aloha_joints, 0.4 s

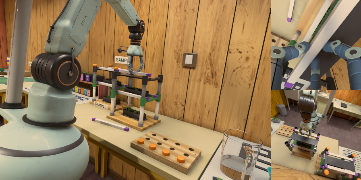R joints -8 12 94 -1 65 7, 468 65 319, 2 1 -100, 100 2 2, 25, tips 0 -20 146, 18 11 147, -19 10 146. Torso joints 270. Base. Camera -312 -557 401, 78 60 -19, 62 -78 8
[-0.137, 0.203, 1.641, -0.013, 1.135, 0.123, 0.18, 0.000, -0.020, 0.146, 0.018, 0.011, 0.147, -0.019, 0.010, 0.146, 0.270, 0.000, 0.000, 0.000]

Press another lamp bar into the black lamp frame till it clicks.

[-0.133, 0.207, 1.673, -0.006, 1.092, 0.096, 0.08, 0.000, -0.012, 0.143, 0.013, 0.006, 0.144, -0.013, 0.004, 0.143, 0.271, 0.000, 0.000, 0.000]
